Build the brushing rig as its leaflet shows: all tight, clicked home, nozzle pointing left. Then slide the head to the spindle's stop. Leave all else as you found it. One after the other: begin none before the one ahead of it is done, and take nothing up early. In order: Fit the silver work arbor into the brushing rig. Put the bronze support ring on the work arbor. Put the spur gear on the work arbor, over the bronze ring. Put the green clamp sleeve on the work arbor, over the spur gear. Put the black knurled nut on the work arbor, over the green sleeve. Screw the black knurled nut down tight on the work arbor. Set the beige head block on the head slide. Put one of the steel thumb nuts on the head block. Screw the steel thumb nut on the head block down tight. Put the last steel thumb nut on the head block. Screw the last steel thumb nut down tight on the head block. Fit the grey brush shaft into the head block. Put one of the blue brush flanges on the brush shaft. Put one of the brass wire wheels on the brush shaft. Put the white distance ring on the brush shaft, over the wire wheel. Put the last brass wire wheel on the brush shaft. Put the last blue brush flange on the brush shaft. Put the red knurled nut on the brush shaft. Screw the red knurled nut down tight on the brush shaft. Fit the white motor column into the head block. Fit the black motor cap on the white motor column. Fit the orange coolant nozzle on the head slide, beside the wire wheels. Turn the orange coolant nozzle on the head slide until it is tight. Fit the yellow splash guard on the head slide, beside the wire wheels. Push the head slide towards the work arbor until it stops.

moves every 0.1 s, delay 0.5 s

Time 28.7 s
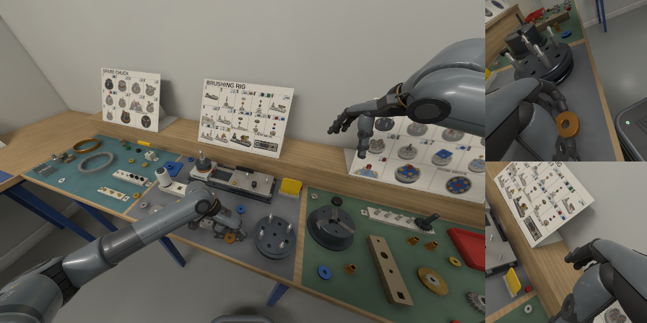C542 R573564344500600500482500598096t517487622i529606623m506607625r482607621e623527243 L489653313496597478400496499022t517481608i526428609m506456575r487460567e400602268 E500542

Lm500500497r500500497
Lm500500497
L500499500m500500497r500500497
L500495500
L500489500t503489497i499512496m500500497r500499497
L500483500
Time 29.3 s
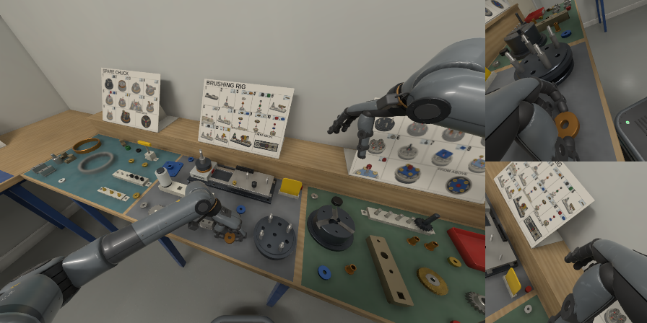C542 R573564344500600500482500598096t517487622i529606623m506607625r482607621e623527243 L489653313496597478400496499020t517479607i526429608m506456572r487460564e400602268 E500542

L500479499m500500497r500499498
L500477499
L500478500
L500486500m500499499r500499499
L500495500
